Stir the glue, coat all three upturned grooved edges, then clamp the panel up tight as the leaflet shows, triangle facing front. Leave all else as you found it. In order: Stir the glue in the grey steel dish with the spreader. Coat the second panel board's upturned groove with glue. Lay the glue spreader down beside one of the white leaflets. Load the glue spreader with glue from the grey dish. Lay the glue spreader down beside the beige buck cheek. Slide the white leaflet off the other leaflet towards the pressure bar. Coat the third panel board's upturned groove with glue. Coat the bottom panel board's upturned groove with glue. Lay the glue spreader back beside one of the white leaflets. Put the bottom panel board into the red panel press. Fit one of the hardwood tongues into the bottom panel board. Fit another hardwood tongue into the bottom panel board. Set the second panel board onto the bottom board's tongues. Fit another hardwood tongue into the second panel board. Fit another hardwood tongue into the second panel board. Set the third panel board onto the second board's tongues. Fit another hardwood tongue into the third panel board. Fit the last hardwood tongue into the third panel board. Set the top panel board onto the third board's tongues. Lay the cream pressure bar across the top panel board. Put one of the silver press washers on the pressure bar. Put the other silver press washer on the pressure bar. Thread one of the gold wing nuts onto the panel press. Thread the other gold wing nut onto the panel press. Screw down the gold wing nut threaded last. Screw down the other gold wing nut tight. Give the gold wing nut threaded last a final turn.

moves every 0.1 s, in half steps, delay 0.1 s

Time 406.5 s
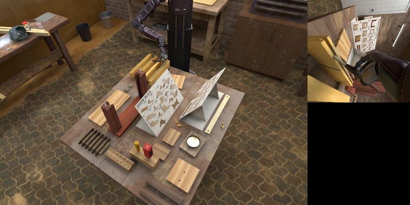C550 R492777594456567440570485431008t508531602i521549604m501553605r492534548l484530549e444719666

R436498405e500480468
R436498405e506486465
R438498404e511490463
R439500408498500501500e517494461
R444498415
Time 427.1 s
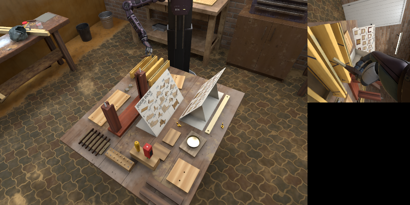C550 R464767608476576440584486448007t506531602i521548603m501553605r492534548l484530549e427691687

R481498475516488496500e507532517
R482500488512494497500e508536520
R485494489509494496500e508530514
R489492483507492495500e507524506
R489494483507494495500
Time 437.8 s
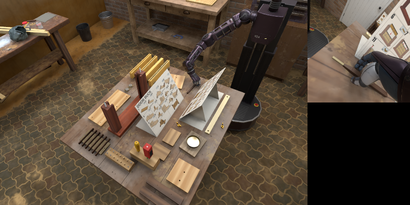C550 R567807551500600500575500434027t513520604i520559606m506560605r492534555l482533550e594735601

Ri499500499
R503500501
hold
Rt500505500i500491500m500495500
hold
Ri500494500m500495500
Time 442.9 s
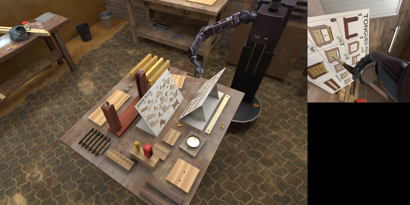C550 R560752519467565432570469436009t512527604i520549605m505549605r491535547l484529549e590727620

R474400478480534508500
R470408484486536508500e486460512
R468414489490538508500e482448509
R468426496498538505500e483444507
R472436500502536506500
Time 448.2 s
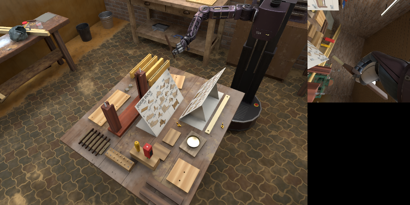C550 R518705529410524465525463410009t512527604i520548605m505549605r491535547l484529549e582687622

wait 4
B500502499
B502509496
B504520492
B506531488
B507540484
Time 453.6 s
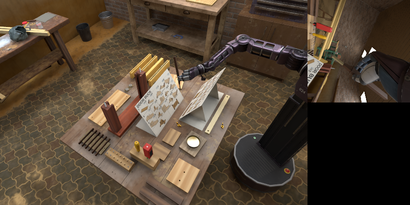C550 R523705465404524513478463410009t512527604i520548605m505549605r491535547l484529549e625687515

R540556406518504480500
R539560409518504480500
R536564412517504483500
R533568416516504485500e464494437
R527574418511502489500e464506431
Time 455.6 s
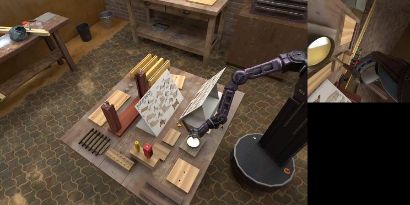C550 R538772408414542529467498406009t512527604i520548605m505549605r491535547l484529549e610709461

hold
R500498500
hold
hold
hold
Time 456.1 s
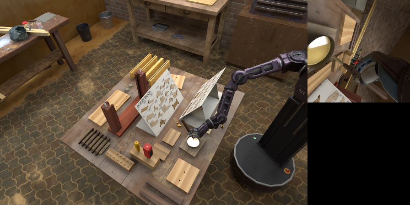C550 R537771408414542529467498406009t512527604i520548605m505549605r491535547l484529549e610709461

R504518500500498500500
R504536500e505534496
R504546500498498501500e510542492
R502544499498498501500
R504536499
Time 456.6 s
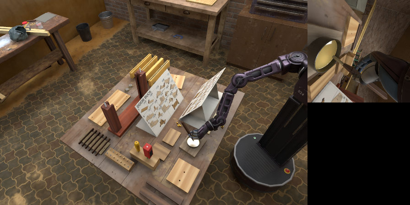C550 R537780409414542528468497405009t512527604i520548605m505549605r491535547l484529549e612716459

R506528500
R510512504
R510504509
R502498516
R488498518
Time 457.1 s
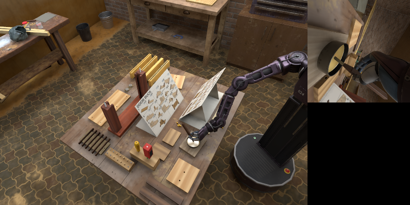C550 R538784410414542527468497405009t512527604i520548605m505549605r491535547l484529549e613719459

R480498504
R479498485
R488498470
R504498466
R521498472
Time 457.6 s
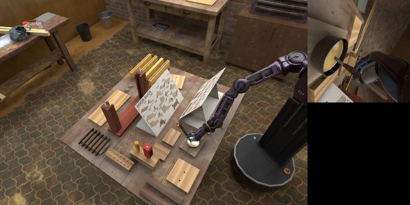C550 R534784408414542527468497405009t512527604i520548605m505549605r491535547l484529549e615721456

R531498485
R533498502
R528498517e490484528
R511498522
R494498522
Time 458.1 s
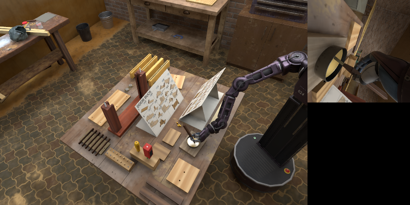C550 R540783408414542527468497405009t512527604i520548605m505549605r491535547l484529549e613718458

R493500514
hold
hold
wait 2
R502474499e486484519
R502452499
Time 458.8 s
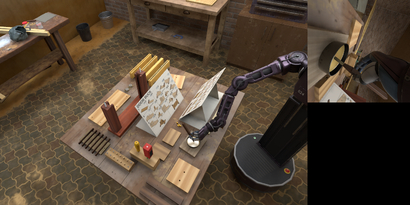C550 R539784410414542527468497405009t512527604i520548605m505549605r491535547l484529549e612718460

R504438499500498500500
R510434498
R532430498501494497500
R555422497501488493500e487428555
R574416496501482491500e492422561
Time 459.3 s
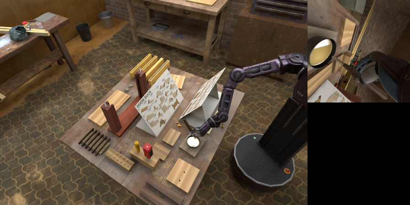C550 R543768409413543525471497404009t512527604i520548605m505549605r491535547l484529549e608704471

R582412495500482489500e498422555
R584414494502482488500e505434561
R583414492502480488500
R583414492503480490500
R581410493501480491500
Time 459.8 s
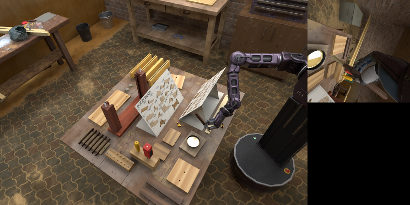C550 R561749408414550512486500401009t512527604i520548605m505549605r491535547l484529549e609691482

R584412494502482488500
R579420494502482488500
R554448495501488493500
R523478497
hold
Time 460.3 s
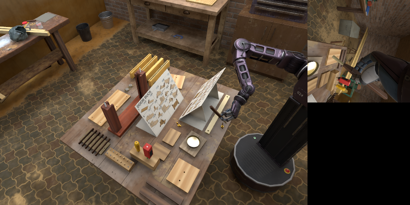C550 R579730407418557500501502400009t512527604i520548605m505549605r491535547l484529549e613677491

hold
hold
hold
hold
R506500498
hold
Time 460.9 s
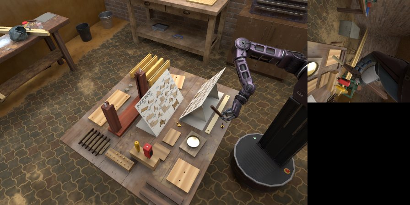C550 R579730407418557500501502400009t512527604i520548605m505549605r491535547l484529549e613677491

hold
hold
B498499501
B493495503
B486490505
B478484508
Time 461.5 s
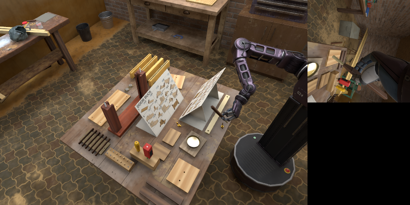C550 R580730407418557500501502400009t512527604i520548605m505549605r491535547l484529549e614677494

B470479510
B463474513
B458470515
B453466517
B449463518
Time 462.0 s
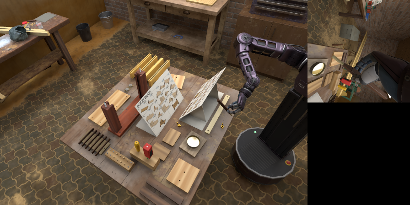C550 R591730420418557497505502400009t512527604i520548605m505549605r491535547l484529549e620677506

B446461519
B443459520
B442458521
B442458521
B444460520
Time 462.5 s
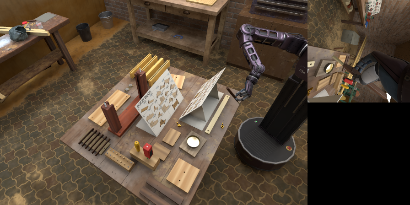C550 R608730443418557491513502401009t512527604i520548605m505549605r491535547l484529549e632677531

B446461519
B450464518
B454467516
R500500496 B459471514
B464475513
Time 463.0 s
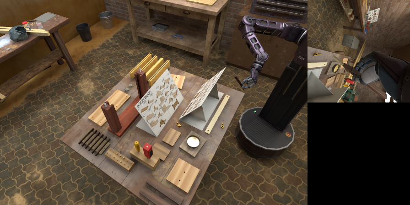C550 R625730468419557485520502402009t512527604i520548605m505549605r491535547l484529549e642677559

B471480511
B479484508
B487490505
B494496502
hold
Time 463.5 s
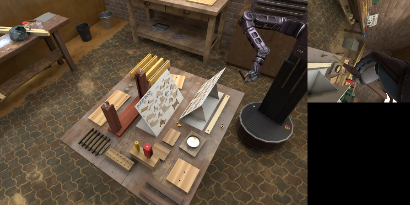C550 R631729478420557482523502403009t512527604i520548605m505549605r491535547l484529549e644677567

hold
hold
hold
hold
hold
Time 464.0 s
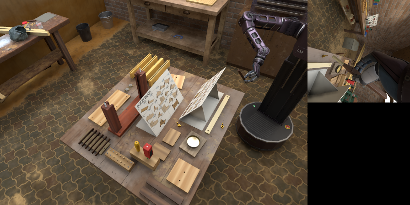C550 R631730478420557482523502403009t512527604i520548605m505549605r491535547l484529549e645677568

hold
hold
B500499500
B500496501
B500492502
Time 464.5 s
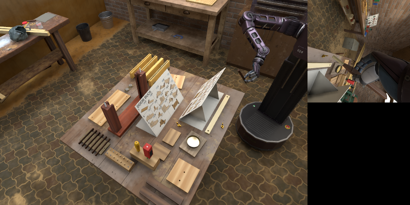C550 R631730478420557482523502403009t512527604i520548605m505549605r491535547l484529549e644677568

B499489503
B499485504
B499482505
B499479506
B499476506
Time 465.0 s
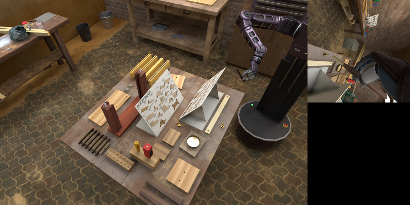C550 R627730482420557481524502403009t512527604i520548605m505549605r491535547l484529549e640677572

B499473507
B499470508
B499467509
B498463510
B498460511
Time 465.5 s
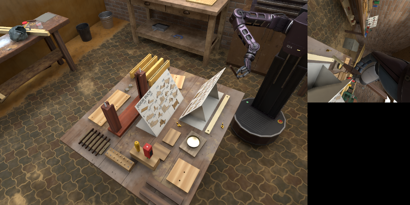C550 R620730490421557479527502404009t512527604i520548605m505549605r491535547l484529549e630677580

B498458511
B498456512
B498453513
B498451513
B498449513
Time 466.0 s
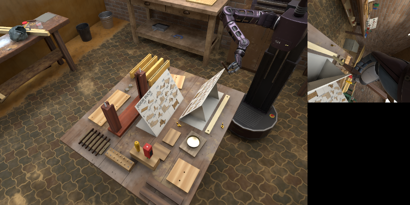C550 R607730503422557475531502405009t512527604i520548605m505549605r491535547l484529549e611677595

B498446514
B498445515
B498442516
B498441516
B498439516
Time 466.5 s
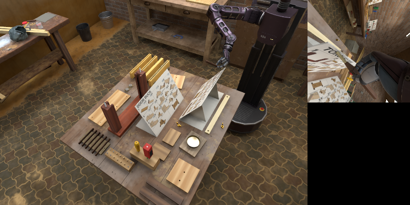C550 R591730518423557471536502407009t512527604i520549605m505549605r491535547l484529549e589677611

B498439516
B498437517
B498435518
B498434518
B498434518
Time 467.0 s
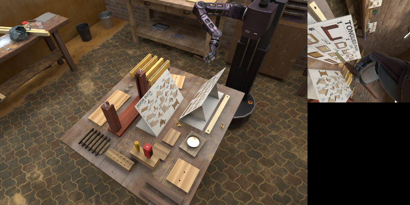C550 R572730534425557466542502409009t512527604i520549605m505549605r491535547l484529549e564677626

B497432518
B497433518
B498433518
B498433518
B498432518
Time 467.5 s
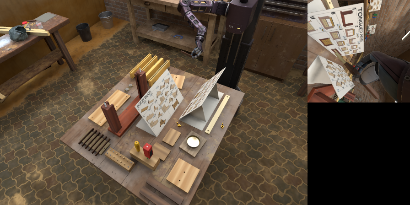C550 R552730548427557462548502412009t512527604i520549605m505549605r491535547l484529549e542677638

B498432518
B498433518
B497434518
B497435517
B498435517
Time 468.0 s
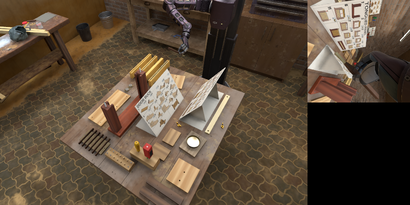C550 R529730562430557457553502415009t512527604i520549605m505549605r491535547l484529549e513677651

B498436517
B498437517
B498439517
B498441516
B497442515
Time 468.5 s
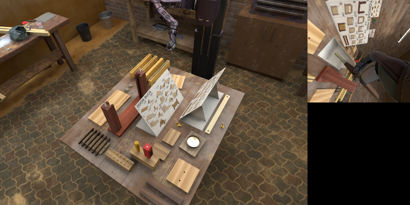C550 R505730575433557452559502419009t512527604i520549605m505549605r491535547l484529549e480677664

B498444515
B498446515
B498447514
B498451513
B498453513
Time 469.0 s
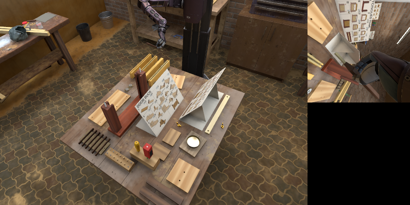C550 R487730584436557449563502422009t512527604i520549605m505549605r491535547l484529549e461677670

B498455512
B498458511
B499460510
B499463510
B498466509
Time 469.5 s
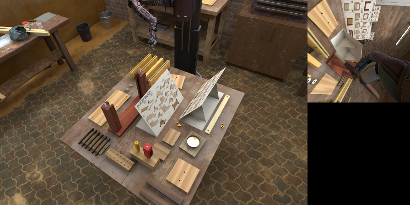C550 R470730591438557446567502426009t512527604i520549605m505549605r491535547l484529549e437677676

B498469509
B499472508
B499475507
B499479505
B499482505
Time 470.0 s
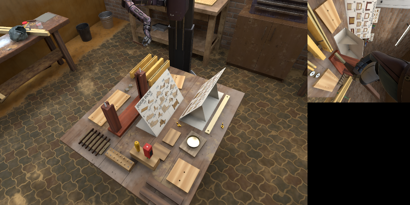C550 R460730594440557444569502427009t512527604i520549605m505549605r491535547l484529549e427677679

B499485504
B500488503
B500491502
B500495502
hold
